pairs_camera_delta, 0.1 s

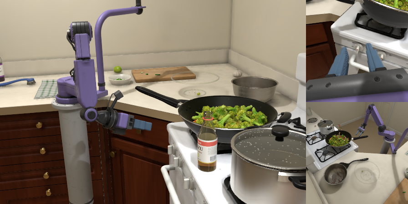R -31 87 1276, 84 22 50, 52 -3 -86, 41. Camera 1463, -3 -95 -32

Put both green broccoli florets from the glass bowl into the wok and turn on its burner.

position x=-3 y=+28 z=+12 rotation rx=+6.8 ry=+5.9 rz=-2.4
